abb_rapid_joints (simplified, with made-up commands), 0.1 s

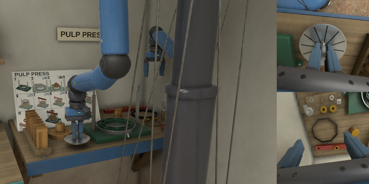R joints 9 10 101 0 -111 -9, 485 -277 1002, 0 0 -100, 0 100 0, 94. L joints 3 -16 90 -1 -74 -11, 312 231 793, 0 1 -100, 13 99 1, 15. Torso joints 835. Base. Camera -804 650 1270, 82 -53 -23, -53 -85 5
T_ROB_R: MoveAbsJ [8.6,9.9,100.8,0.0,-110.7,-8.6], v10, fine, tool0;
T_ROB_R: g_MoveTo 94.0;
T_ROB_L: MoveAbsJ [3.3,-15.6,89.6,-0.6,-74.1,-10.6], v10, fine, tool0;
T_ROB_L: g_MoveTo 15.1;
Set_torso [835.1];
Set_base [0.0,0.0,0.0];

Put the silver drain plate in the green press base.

T_ROB_R: MoveAbsJ [8.6,9.9,100.7,0.0,-110.7,-8.6], v10, fine, tool0;
T_ROB_L: MoveAbsJ [-9.9,-16.8,95.1,-0.2,-78.5,-2.9], v600, fine, tool0;
T_ROB_L: g_MoveTo 0.2;
